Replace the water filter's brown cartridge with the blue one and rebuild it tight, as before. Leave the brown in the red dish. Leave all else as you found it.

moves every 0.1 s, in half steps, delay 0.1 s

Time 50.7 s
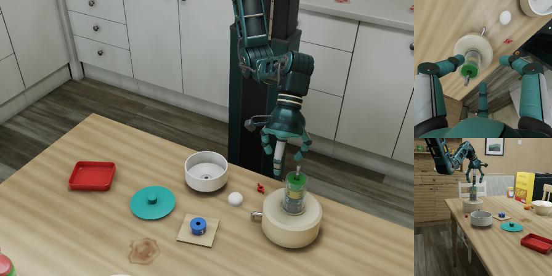C539 R547691467499600501532500595072t500452652i537521652m463521653e535662540

R534476474500490498500
R517488487
hold
R498500500498500500500
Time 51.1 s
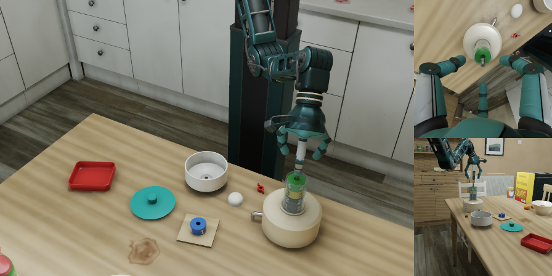C539 R555686461500600501525499597072t500455652i538522652m462522653e539657533

hold
hold
hold
R500516500
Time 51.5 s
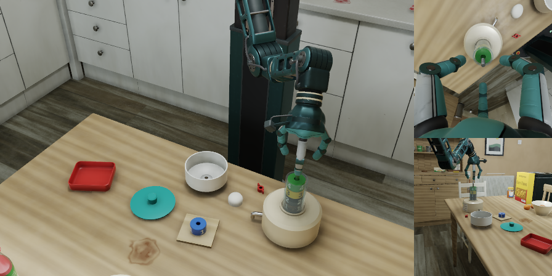C539 R555686461500600500525500597072t500455652i538522652m462522653e539657534

R500536500
R500558502
R500572502
R500578500
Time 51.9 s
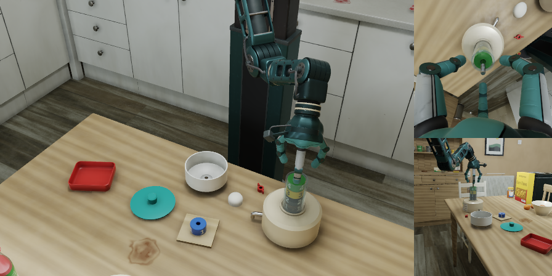C539 R555695461500600500525500597072t500455652i538522652m462522653e538659536

R500576500
R500560500
R500542500
R500522500
